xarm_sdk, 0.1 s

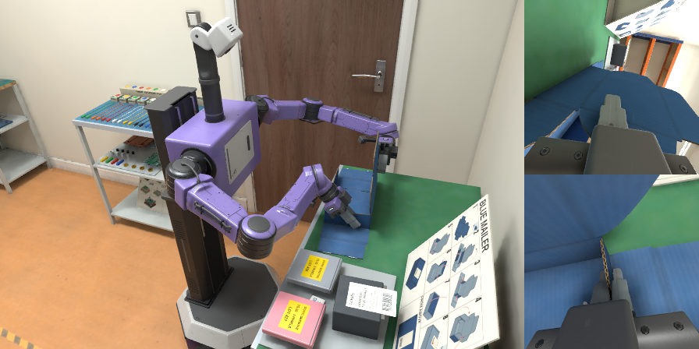R 526 -3 803, 66 4 -75, 6 -100 0, 7. L 569 204 891, 6 -98 -20, 1 -20 98, 0. Base. Camera 674 -981 1641, -36 75 -55, 92 39 -7
right.set_servo_cartesian([526.0, -2.8, 802.9, -179.8, -41.6, 3.4])
right.set_gripper_position(64)
left.set_servo_cartesian([568.9, 203.6, 891.5, 101.7, -0.1, 3.6])
left.set_gripper_position(0)
base.move(0.0, 0.0, 0.0)

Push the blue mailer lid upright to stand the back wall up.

right.set_servo_cartesian([527.3, -2.8, 793.7, -179.8, -42.2, 3.0])
right.set_gripper_position(0)
left.set_servo_cartesian([579.3, 213.7, 878.4, 107.8, 0.0, 3.6])
